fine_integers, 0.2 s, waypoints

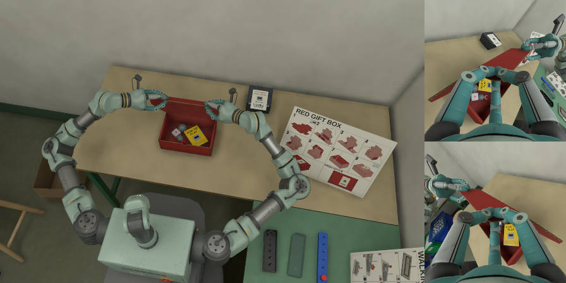R 603 -93 1034, 46 82 -35, 26 -50 -83, 0, tips 0 -8 146, 4 1 145, -9 4 146. L 605 91 1035, 46 -82 -35, -26 -49 83, 0, tips 0 5 146, 5 -4 146, -10 -4 145. Base. Camera -173 -234 2163, 47 8 -88, 16 -99 0
60325,-9302,103447,-19864,251,-6604,0,0,-848,14622,406,106,14527,-944,377,14625,60484,9078,103496,19814,224,6577,0,0,530,14605,492,-376,14556,-1029,-439,14503,0,0,0

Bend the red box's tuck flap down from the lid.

59503,-9236,101247,-18749,-1584,-9508,854,0,690,13721,-1429,-816,13158,1169,-642,13178,59662,9143,101296,18681,-1582,9472,595,0,-1006,13614,-1333,750,13170,722,430,13392,31,-4,-9
